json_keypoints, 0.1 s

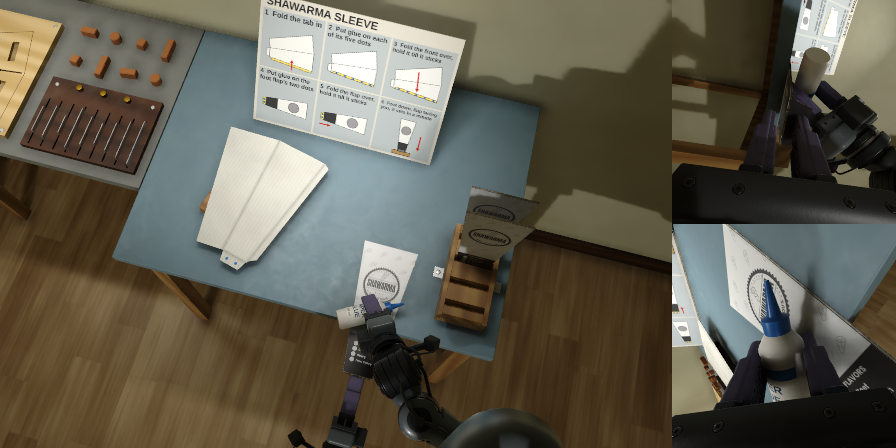R 495 5 812, 71 15 -69, -67 -15 -73, 39. L 353 42 780, 95 -30 0, 0 0 100, 20. Base. Camera 206 81 2091, 35 -1 -94, -3 -100 0
{"right": {"points": [409.4, -13.1, 894.6, 514.3, 9.4, 833.2, 474.8, 0.8, 790.7]}, "left": {"points": [238.8, 78.3, 779.6, 353.1, 41.8, 799.6, 353.1, 41.7, 759.7]}, "base": [0.0, 0.0, 0.000]}

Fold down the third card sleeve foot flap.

{"right": {"points": [409.4, -13.4, 891.8, 501.3, 6.3, 816.5, 487.1, 3.2, 801.3]}, "left": {"points": [248.9, 74.9, 782.4, 363.2, 38.5, 802.6, 363.2, 38.4, 762.6]}, "base": [-0.1, 0.0, 0.000]}
